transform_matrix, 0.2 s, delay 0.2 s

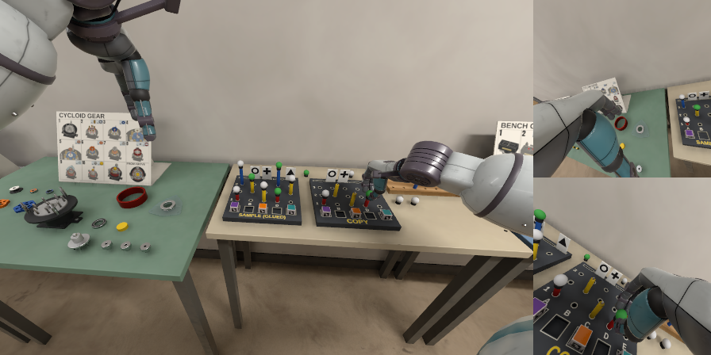R 536 -639 907, 13 -10 -99, 81 -56 16, 16, tips 21 40 153, 33 76 155, 9 77 155. L 717 -41 1208, 0 0 -100, -100 0 0, 119, tips 22 14 152, 30 -130 154, 6 -130 154. Base. Camera 229 -45 1351, 71 -42 -56, -50 -86 0
right matrix: 0.568 0.813 0.128 0.536 0.823 -0.559 -0.100 -0.639 -0.010 0.162 -0.987 0.907; gripper: 0.016; thumb: 0.021 0.040 0.153; index: 0.033 0.076 0.155; middle: 0.009 0.077 0.155
left matrix: 0.000 -1.000 -0.004 0.717 -1.000 0.000 0.002 -0.041 -0.002 0.004 -1.000 1.208; gripper: 0.119; thumb: 0.022 0.014 0.152; index: 0.030 -0.130 0.154; middle: 0.006 -0.130 0.154
base: 0.000 0.000 0.000

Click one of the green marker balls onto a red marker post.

right matrix: 0.568 0.813 0.130 0.536 0.823 -0.558 -0.105 -0.639 -0.013 0.166 -0.986 0.900; gripper: 0.001; thumb: 0.023 0.049 0.150; index: 0.032 0.071 0.153; middle: 0.008 0.072 0.152
